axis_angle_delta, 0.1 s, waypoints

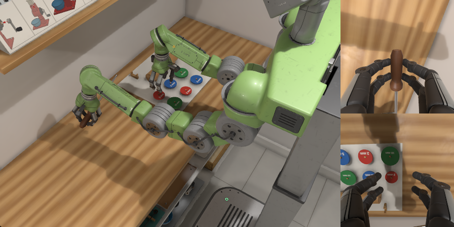R 554 -74 146, 0 -2 -100, 1 100 -2, 68, tips 18 -42 147, 18 41 147, -18 41 147, -18 -41 147. L 718 255 110, 23 10 -97, 94 23 25, 20, tips 19 16 146, 18 -20 146, -18 -18 146, -18 15 146. Base. Camera -81 832 1171, 37 -56 -74, -83 -55 1

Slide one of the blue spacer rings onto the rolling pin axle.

right position: 0.0 -1.6 -0.2; rotation: 0.92 0.15 0.37 1.0; gripper: 6.8; thumb: 0.0 0.0 0.0; index: 0.0 0.0 0.0; middle: 0.0 0.0 0.0; ring: 0.0 0.0 0.0
left position: 0.2 -1.4 0.3; rotation: 0.96 0.07 -0.28 0.9; gripper: 0.5; thumb: 0.0 -2.2 -1.1; index: 0.0 3.4 -1.7; middle: 0.0 3.3 -1.8; ring: 0.0 -3.1 -1.6
base: 0.0 -0.1 0.0
